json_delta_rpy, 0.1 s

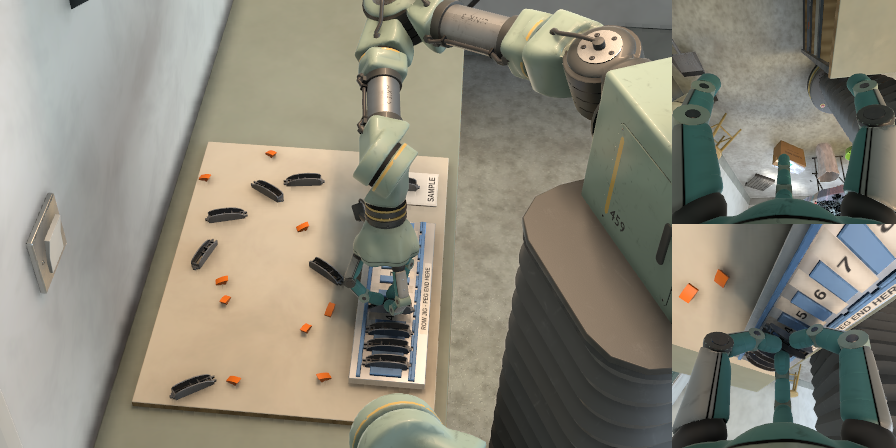R 334 -231 875, 5 24 -97, -92 39 5, 12, tips 0 -12 131, 15 6 133, -13 5 132. L 522 292 1106, 0 0 -100, 0 -100 0, 142, tips 0 82 147, 71 -41 147, -71 -41 147. Base. Camera 722 750 2113, -21 -67 -71, -95 31 -1

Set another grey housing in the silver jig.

{"right": {"position": {"x": -0.2, "y": -0.5, "z": -1.0}, "grip": 0.00}}
